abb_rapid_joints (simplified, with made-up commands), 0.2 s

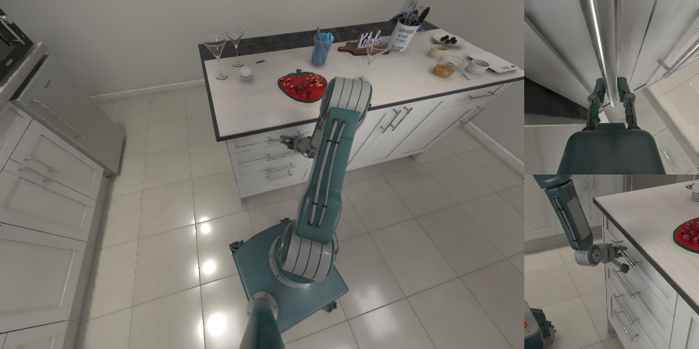R joints 41 51 112 112 59 -60, 530 -236 33, 87 30 -40, -44 8 -89, 18. Base. Camera 4 124 708, 48 -22 -85, -42 -91 0
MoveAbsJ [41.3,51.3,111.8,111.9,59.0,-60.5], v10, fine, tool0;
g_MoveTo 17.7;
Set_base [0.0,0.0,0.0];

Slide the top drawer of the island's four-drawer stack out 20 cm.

MoveAbsJ [41.3,51.3,111.8,111.9,58.9,-60.4], v10, fine, tool0;
g_MoveTo 0.5;
